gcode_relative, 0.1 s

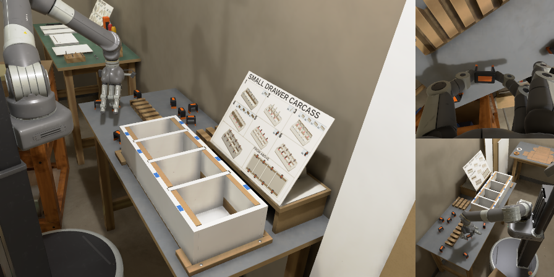R 494 175 88, -1 -2 -100, -76 -65 2, 37, tips 0 -31 175, 30 108 170, 0 29 177, -30 103 173. Base. Camera -378 -1221 835, 64 58 -50, 69 -72 5

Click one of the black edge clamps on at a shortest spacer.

G91 G1 X0.7 Y-19.1 Z11.2 A0.0 B-0.2 C-2.7 S22.1
